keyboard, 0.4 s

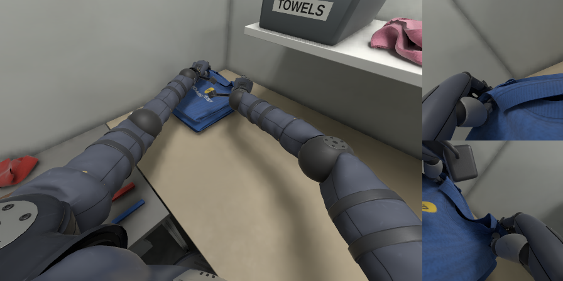R 125 424 658, 13 82 55, 19 -57 80, 21, tips 20 70 108, 21 106 124, 4 106 126, -13 107 122, -28 104 102. L -21 420 816, 18 79 59, -24 61 -75, 2, tips 19 -61 116, 20 -83 129, 4 -73 130, -11 -70 126, -32 -67 111. Base. Head 20 49. Camera 494, 0 75 66, 100 0 0

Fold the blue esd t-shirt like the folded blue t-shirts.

L> z4 index 0 -19 -3 middle 0 -18 0 ring -1 -17 0 little 2 -18 -2
